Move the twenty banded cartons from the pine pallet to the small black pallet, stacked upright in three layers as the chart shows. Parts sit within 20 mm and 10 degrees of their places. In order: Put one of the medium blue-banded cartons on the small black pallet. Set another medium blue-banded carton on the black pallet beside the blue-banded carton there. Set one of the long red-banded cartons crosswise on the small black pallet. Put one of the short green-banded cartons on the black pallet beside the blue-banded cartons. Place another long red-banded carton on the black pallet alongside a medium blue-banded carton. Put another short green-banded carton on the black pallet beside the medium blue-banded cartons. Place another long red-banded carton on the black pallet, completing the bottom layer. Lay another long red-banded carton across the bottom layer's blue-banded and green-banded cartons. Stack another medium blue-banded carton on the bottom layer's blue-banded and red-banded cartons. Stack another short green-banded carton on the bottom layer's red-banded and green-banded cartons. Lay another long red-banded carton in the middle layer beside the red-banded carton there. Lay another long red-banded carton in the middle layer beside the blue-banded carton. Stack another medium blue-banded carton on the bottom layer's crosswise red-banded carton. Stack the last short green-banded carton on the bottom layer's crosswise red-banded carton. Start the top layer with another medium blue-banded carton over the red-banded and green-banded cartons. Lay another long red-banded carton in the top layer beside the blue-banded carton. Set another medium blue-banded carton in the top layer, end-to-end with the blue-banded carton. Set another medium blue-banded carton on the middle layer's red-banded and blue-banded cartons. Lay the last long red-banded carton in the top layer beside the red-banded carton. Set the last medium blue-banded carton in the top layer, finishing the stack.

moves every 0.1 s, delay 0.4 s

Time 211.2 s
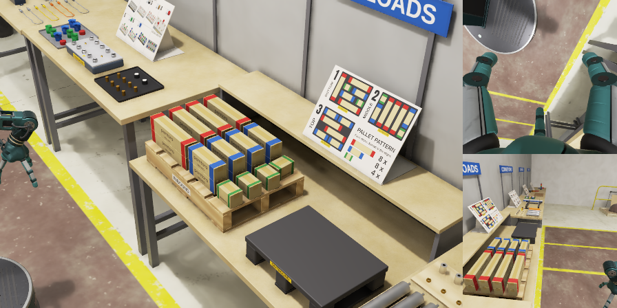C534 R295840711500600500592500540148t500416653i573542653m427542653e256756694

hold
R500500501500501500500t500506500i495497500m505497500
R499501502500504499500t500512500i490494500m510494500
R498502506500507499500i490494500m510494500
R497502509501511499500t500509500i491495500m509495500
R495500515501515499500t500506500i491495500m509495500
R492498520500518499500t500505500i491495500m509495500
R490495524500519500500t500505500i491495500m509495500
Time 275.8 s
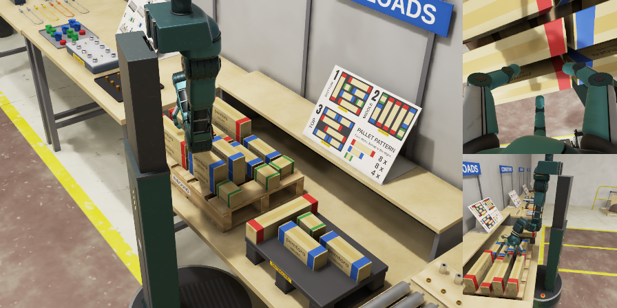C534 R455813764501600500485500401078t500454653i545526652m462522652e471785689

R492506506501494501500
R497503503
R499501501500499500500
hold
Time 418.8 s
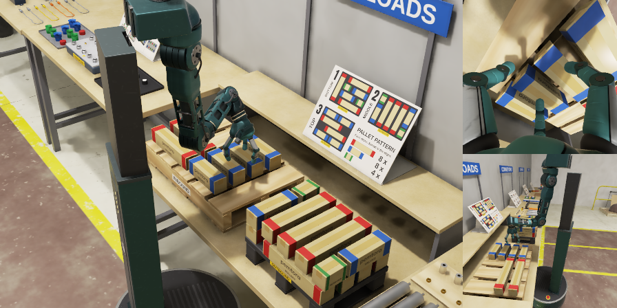C534 R508826728500600499422501562093t500445653i548527653m453527653e468774678

R493506507500494500500
R497503503
hold
hold
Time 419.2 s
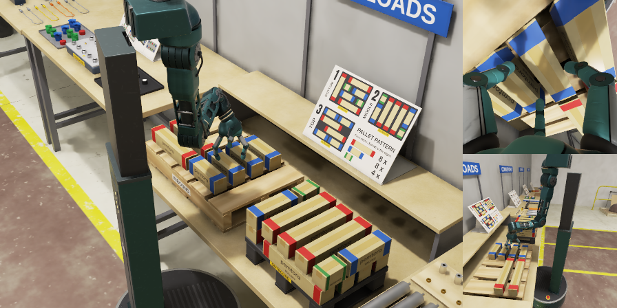C534 R497831737500600500410500544093t500445653i548527653m453527653e466774680

hold
R501504500t500502500i498499500m502499500
R501510500t500507499i492495499m508495499
R500515500t500502500i497498500m503498500
R500518500t500499500i501501500m499501500
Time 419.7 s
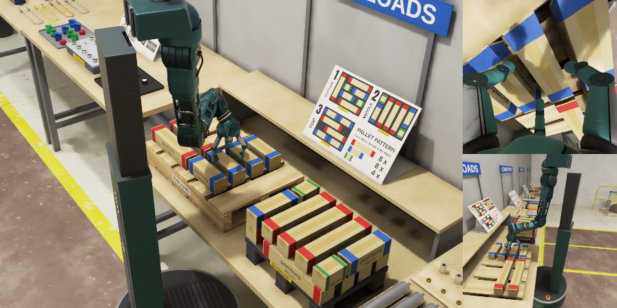C534 R496832738500600500409500540093t500445653i548527653m453527653e466774681

R500516500
R500512500
hold
R500502500
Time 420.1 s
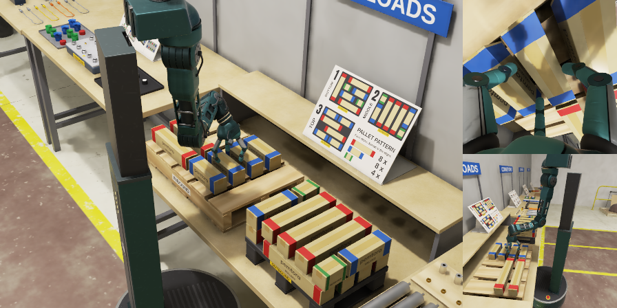C534 R496836738500600500409500541083t500449652i543525652m457525652e466774681

hold
hold
Rt500503500i498499500m502499500
Rt500508500i493496500m507496500
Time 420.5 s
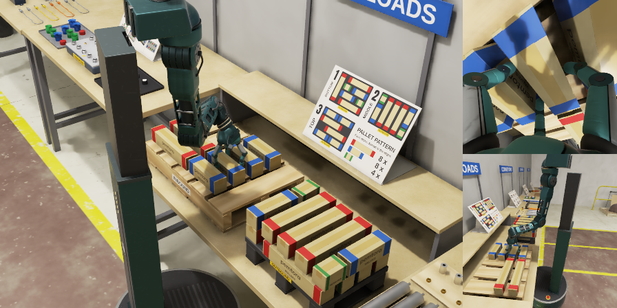C534 R496841738500600500409500541091t500446652i546527653m454527653e466774682

Rt500512500i490494500m510494500
Rt500512500i494497500m510494500
Rt500512500i502501500m510494500
Rt500503499i494497499m504497499
Rt500507498i483490497m511493497
Rt500511496i471484492m518490493
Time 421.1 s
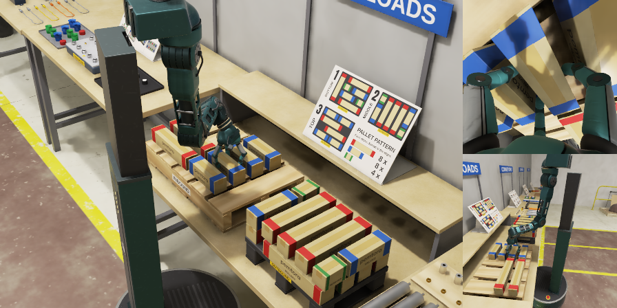C534 R496841738500600500409500541077t500454653i542524653m460523653e466774682

R500499500t500513496i472484492m519490493
R500493500t500516496i469482491m521489493
R500484500i471483492
R500473500
R500465500
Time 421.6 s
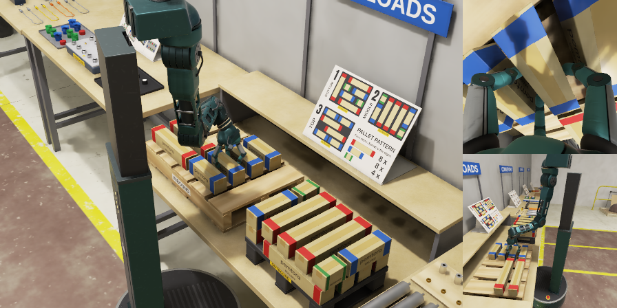C534 R496841738500600500409500541069t500461652i543525653m466520652e466774682

R502461499
R506462496
R518466487
R532472476
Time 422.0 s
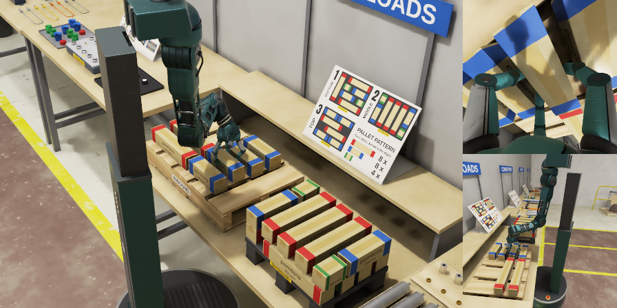C534 R496835738500600500409500541063t500466651i544525653m470517651e466774681

R541478468
R543482466
R544485466500500500500
R545486465
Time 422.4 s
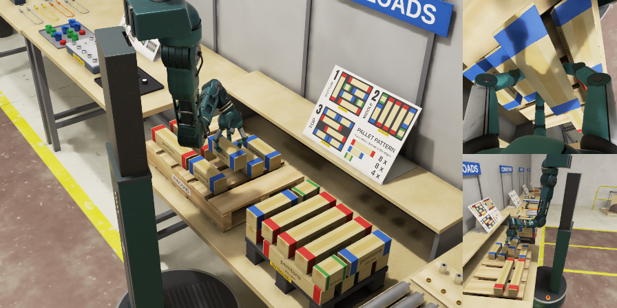C534 R499820736500600500409500540062t500466651i544525653m471517651e466774680

R544487465
R544488465
R544488464
R545489464500501499500
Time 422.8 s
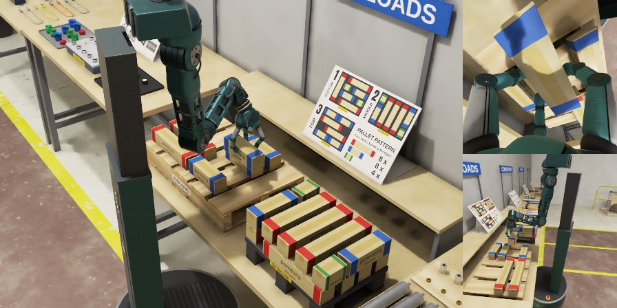C534 R517812722499600500409499541062t500466651i544525653m471517651e468775676

R544490464
R544490463
R543491463
R543492463
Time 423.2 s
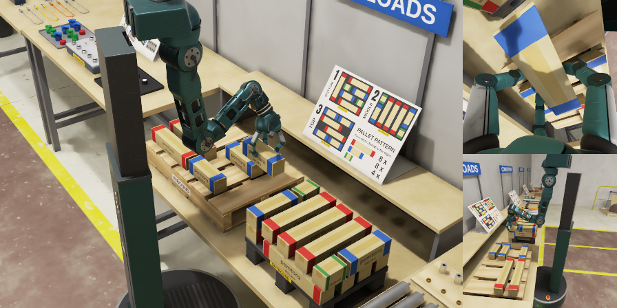C534 R535807707499600500409499541062t500466651i544525653m471517651e473774674

R543493462
R543494461
R542495462
R540497463499500499500
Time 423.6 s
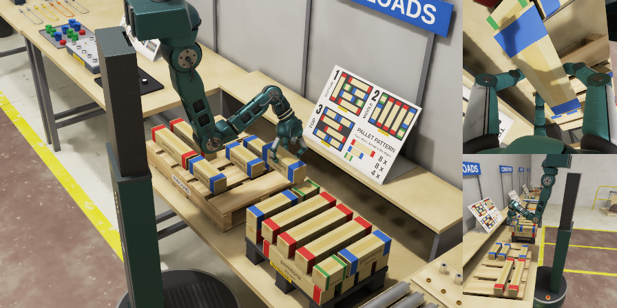C534 R553803692499600501409499541062t500466651i544525653m471517651e482773674

R535500468499500500500
R527503475
R519505483499499500500
R511505489499499500500
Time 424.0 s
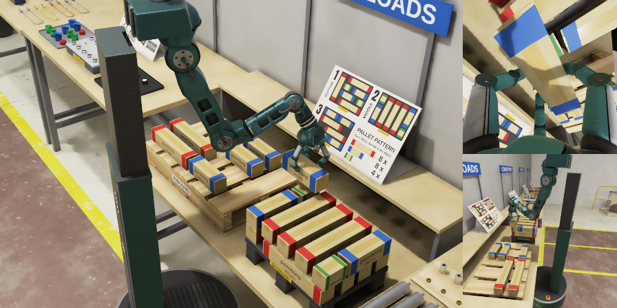C534 R570802676499600501409499541062t500466651i544525653m471517651e494769672

R505502495
R501500499
hold
hold
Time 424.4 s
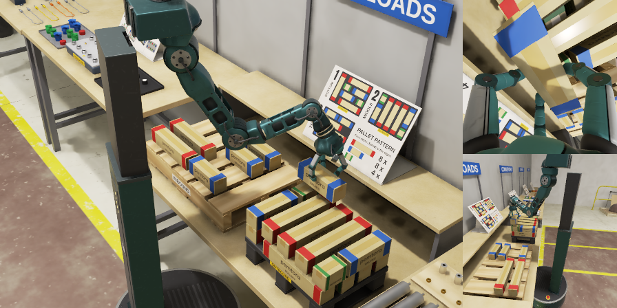C534 R582803665498600500409499541062t500466651i544525653m471517651e504765668

R500502502
R501506502499500500500
R501511502
R501513502499500499500
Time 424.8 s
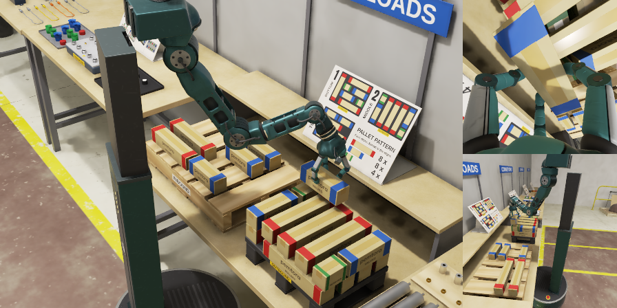C534 R583804663499600499409499540062t500466651i544525653m471517651e504764668

R500512501500500499500
R499508500
R500503500
hold
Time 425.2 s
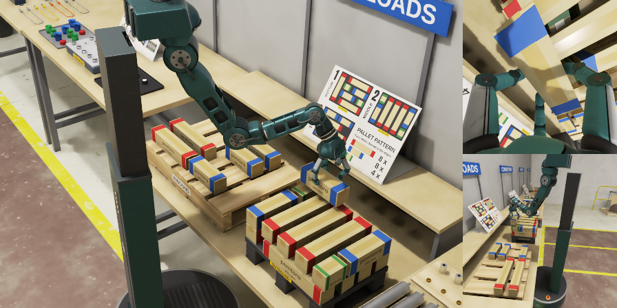C534 R584806664499600499409499540062t500466651i544525653m471517651e504764668

hold
Rt500508497i472484493m513492495
R500499500t500499500i483490497m503499499
R500498500t500488501i495497499m490506501
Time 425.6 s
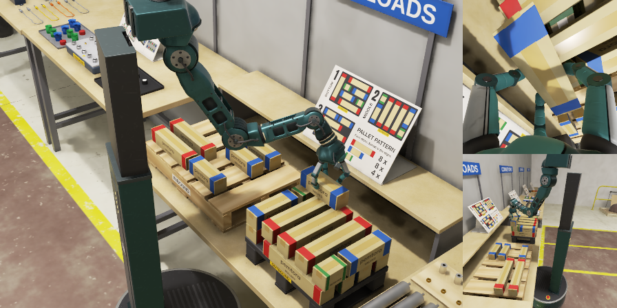C534 R584810664500600499409500540062t500466651i544525653m471517651e503765668

R500496500t500484502i499499500m486508502
R500493500t500484501i499499499m485509501
R499489501t500489501m488507501
R496480504t500497500m496502500
R490474510t500501500i498499500m501500500
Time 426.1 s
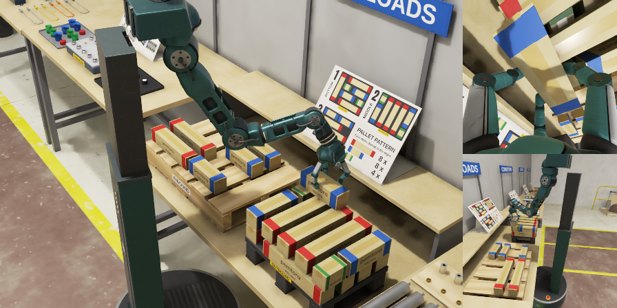C534 R584810664499600498409500540070t500460652i544526653m467519651e503765668

R479477521500500500500t500503500
R468486531501500500500i499500500
R461494538
R459500539
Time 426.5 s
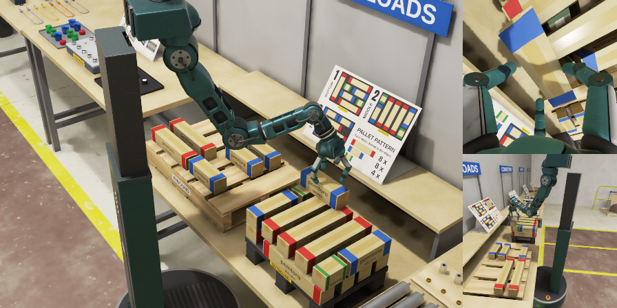C534 R583803665500600499409501540088t500447653i544525652m454526653e504765668

R459505539500499501500
R460507538
R460509537501499501500
R459511537501499501500
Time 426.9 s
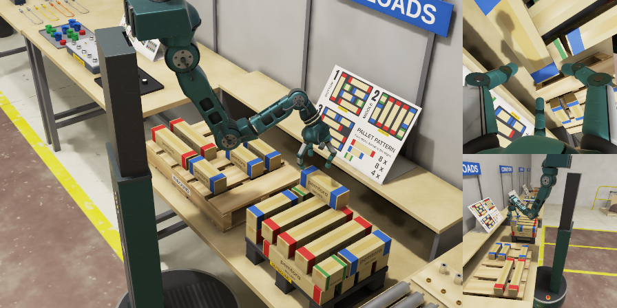C534 R570798678501600499409501540084t500450653i543525652m456525652e496768672

R458513536
R459513535500499501500
R459513535
R460513535
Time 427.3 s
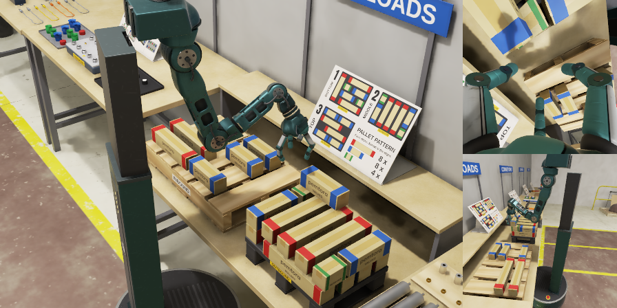C534 R553801694501600500408501539084t500450653i543525652m456525652e484772675

R459514535501499501500
R459514535
R458515534
R458515534500499500500
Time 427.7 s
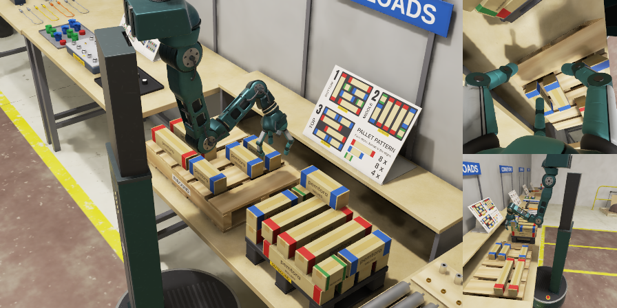C534 R536806709500600499408501538083t500450653i543525652m456525652e475774676

R458514534
R458513534501499501500
R458514534501499501500
R458514533
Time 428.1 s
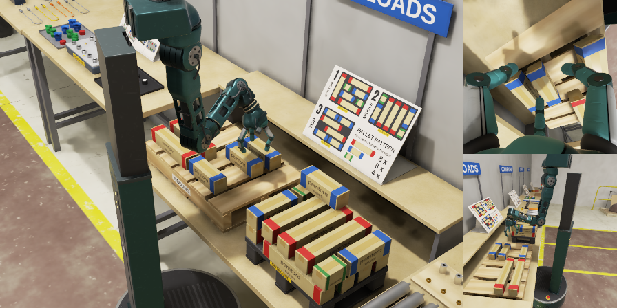C534 R519812723500600500407500538083t500450653i543525652m456525652e469774676

R457513533501499501500
R457512533
R456512533500499501500
R456511533500499501500
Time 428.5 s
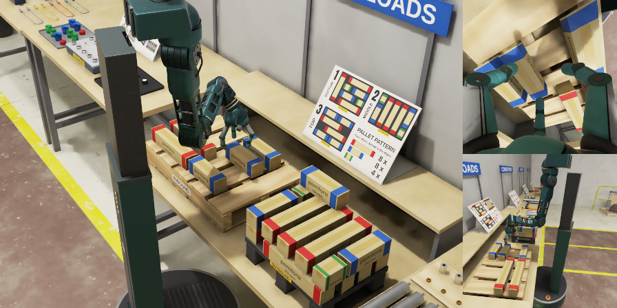C534 R501818737501600500407501536083t500450653i543525652m456525652e467774681

R455510531
R454508530501500501500
R453506529
R453503528
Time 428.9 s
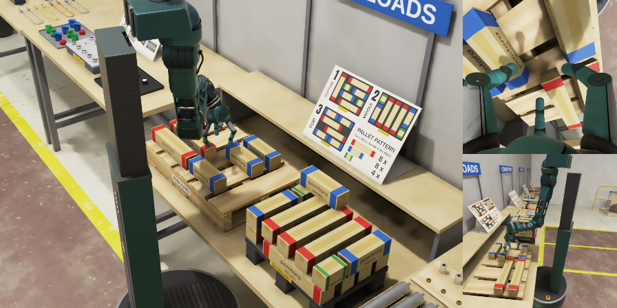C534 R483824751501600500406501535083t500450653i543525652m456525652e464772690

R452500526501501501500
R454498523500502501500
R459497518500503501500
R467496514500503501500
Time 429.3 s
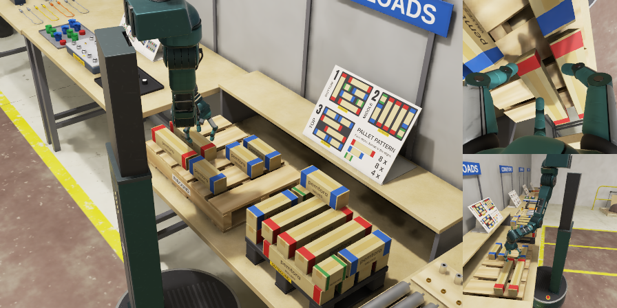C534 R464827764500600500406500535083t500450653i543525652m456525652e458767703

R477496509500503500500
R484496506500502500500
R492498502
hold
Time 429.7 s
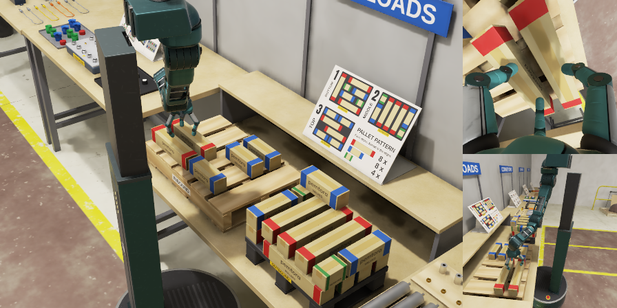C534 R446826773500600500407500538083t500450653i543525652m456525652e449758715

hold
hold
hold
R500501500
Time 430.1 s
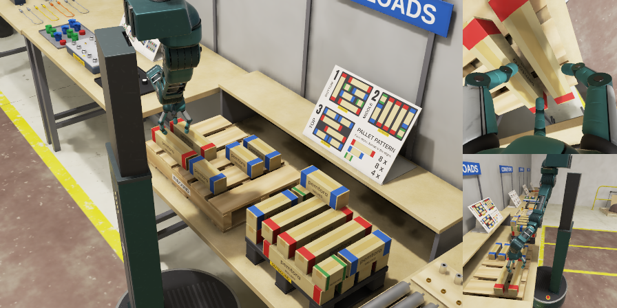C534 R440825775500600500408500540083t500450653i543525652m456525652e444753720

R500505500e500504501
R500512500e500511501
R500518500e500518501
R500517500e500518501
R500510500e500512501
hold
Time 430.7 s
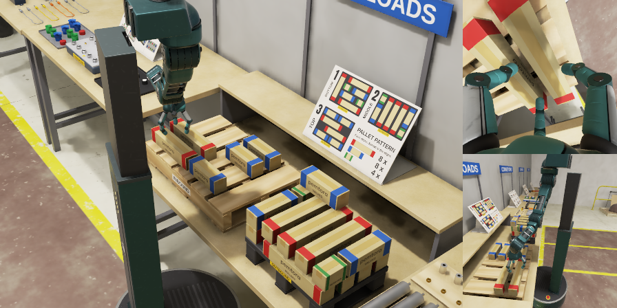C534 R440826775500600500408500540083t500450653i543525652m456525652e444753720

hold
R500504499500501500500t500499500i502501500m499500500
R500510499t500493500i506504500m495503500
R500516500i507504500m494504500
